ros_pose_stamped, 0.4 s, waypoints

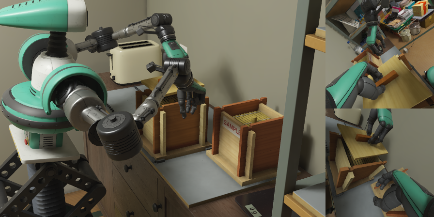R 417 -249 228, 0 0 -100, 83 56 0, 27, tips 15 26 124, 24 68 125, 6 67 125, -10 40 66, -22 39 59. L 460 -53 274, 1 0 -100, -7 100 0, 9, tips 15 -35 124, 23 -59 126, 5 -59 125, -10 -40 63, -21 -39 56. Base. Camera -234 -1419 842, 39 82 -41, 90 -43 0
right_pose: {position: {x: 0.4167, y: -0.2489, z: 0.2277}, orientation: {x: -0.468, y: -0.884, z: -0.002, w: 0.001}}
right_gripper: {position: 0.0266}
right_thumb: {thumb_x: 0.0152, thumb_y: 0.0261, thumb_z: 0.1241}
right_index: {index_x: 0.0242, index_y: 0.0681, index_z: 0.1254}
right_middle: {middle_x: 0.0063, middle_y: 0.0674, middle_z: 0.1252}
right_ring: {ring_x: -0.0101, ring_y: 0.0402, ring_z: 0.0659}
right_little: {little_x: -0.0216, little_y: 0.0391, little_z: 0.0592}
left_pose: {position: {x: 0.4602, y: -0.0531, z: 0.2740}, orientation: {x: -0.035, y: 0.999, z: 0.002, w: 0.004}}
left_gripper: {position: 0.0090}
left_thumb: {thumb_x: 0.0150, thumb_y: -0.0347, thumb_z: 0.1242}
left_index: {index_x: 0.0226, index_y: -0.0588, index_z: 0.1262}
left_middle: {middle_x: 0.0054, middle_y: -0.0585, middle_z: 0.1255}
left_ring: {ring_x: -0.0099, ring_y: -0.0400, ring_z: 0.0628}
left_little: {little_x: -0.0209, little_y: -0.0392, little_z: 0.0564}
base: {forward: 0.0000, left: 0.0000, turn_left: 0.000}

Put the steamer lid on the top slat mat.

right_pose: {position: {x: 0.4168, y: -0.2486, z: 0.2276}, orientation: {x: -0.468, y: -0.884, z: -0.002, w: 0.001}}
right_gripper: {position: 0.0254}
right_thumb: {thumb_x: 0.0149, thumb_y: 0.0256, thumb_z: 0.1242}
right_index: {index_x: 0.0242, index_y: 0.0676, index_z: 0.1254}
right_middle: {middle_x: 0.0063, middle_y: 0.0669, middle_z: 0.1252}
right_ring: {ring_x: -0.0101, ring_y: 0.0395, ring_z: 0.0654}
right_little: {little_x: -0.0214, little_y: 0.0390, little_z: 0.0588}
left_pose: {position: {x: 0.4516, y: -0.0628, z: 0.2626}, orientation: {x: 0.002, y: 1.000, z: 0.000, w: 0.000}}
left_gripper: {position: 0.0000}
left_thumb: {thumb_x: 0.0171, thumb_y: -0.0513, thumb_z: 0.1186}
left_index: {index_x: 0.0222, index_y: -0.0508, index_z: 0.1241}
left_middle: {middle_x: 0.0053, middle_y: -0.0516, middle_z: 0.1224}
left_ring: {ring_x: -0.0100, ring_y: -0.0402, ring_z: 0.0627}
left_little: {little_x: -0.0211, little_y: -0.0392, little_z: 0.0571}
base: {forward: -0.0001, left: 0.0000, turn_left: 0.000}
